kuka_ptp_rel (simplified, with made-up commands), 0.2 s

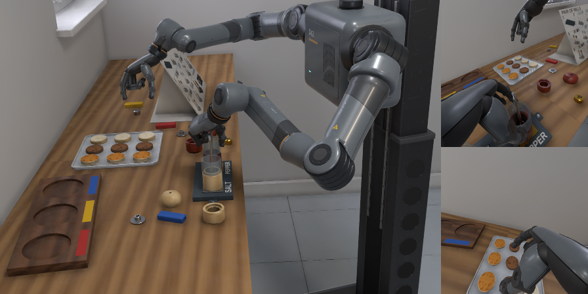R joints 15 78 -16 117 58 -58 72, 597 -338 1043, 13 40 -91, 91 -41 -5, 45, tips 17 5 124, 27 88 125, 6 44 75, -13 40 66. L joints 37 36 -60 124 37 -65 61, 431 -96 952, -25 -33 -91, -86 51 5, 32, tips 17 -12 124, 26 -76 125, 6 -45 63, -14 -43 56. Torso joints 693. Base. Camera 751 1387 1610, -21 -89 -41, -97 25 -6

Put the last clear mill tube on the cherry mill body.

L: PTP_REL {A1 -0.39, A2 0.01, A3 -0.32, A4 -0.24, A5 -0.46, A6 0.46, A7 -0.11}
L: GRIP(17.0)
